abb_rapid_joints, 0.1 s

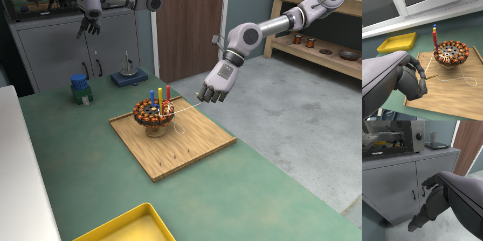R joints 14 15 91 145 102 -51, 499 -438 142, 44 -37 -82, -64 -77 0, 96, tips 15 -12 123, 26 105 124, 5 106 125, -16 106 122, -40 102 103. L joints -31 48 115 19 -42 64, 376 433 132, 11 -29 -95, -89 -46 4, 0, tips 15 -38 108, 21 -50 110, 5 -44 65, -12 -42 58, -28 -40 52. Torso joints 518. Base. Camera 825 972 556, -45 -68 -58, -83 55 0
T_ROB_R: MoveAbsJ [14.4,15.0,91.1,144.5,102.1,-50.6], vmax, fine, tool0;
T_ROB_R: g_MoveTo 96.0;
T_ROB_R: Set_thumb [15.0,-12.1,123.1];
T_ROB_R: Set_index [25.9,105.5,124.4];
T_ROB_R: Set_middle [5.0,106.4,125.3];
T_ROB_R: Set_ring [-16.1,106.2,121.7];
T_ROB_R: Set_little [-39.7,102.0,103.2];
T_ROB_L: MoveAbsJ [-31.4,47.7,115.2,19.4,-42.4,64.0], vmax, fine, tool0;
T_ROB_L: g_MoveTo 0.0;
T_ROB_L: Set_thumb [15.4,-38.0,108.2];
T_ROB_L: Set_index [21.1,-50.0,109.7];
T_ROB_L: Set_middle [5.0,-44.2,64.8];
T_ROB_L: Set_ring [-11.6,-41.8,57.7];
T_ROB_L: Set_little [-27.6,-39.7,52.1];
Set_torso [517.7];
Set_base [0.0,0.0,0.0];

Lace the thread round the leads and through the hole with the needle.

T_ROB_R: MoveAbsJ [14.5,15.0,91.0,144.5,102.0,-50.6], vmax, fine, tool0;
T_ROB_R: Set_index [25.9,105.4,124.4];
T_ROB_R: Set_ring [-16.1,106.2,121.8];
T_ROB_L: MoveAbsJ [-27.5,35.0,120.1,14.8,-52.2,56.3], vmax, fine, tool0;
T_ROB_L: Set_thumb [16.2,-41.5,106.7];
T_ROB_L: Set_index [21.1,-46.1,107.6];
T_ROB_L: Set_middle [5.0,-44.2,65.3];
T_ROB_L: Set_ring [-11.6,-41.8,58.0];
T_ROB_L: Set_little [-27.4,-39.3,52.6];
Set_base [0.1,0.0,0.0];
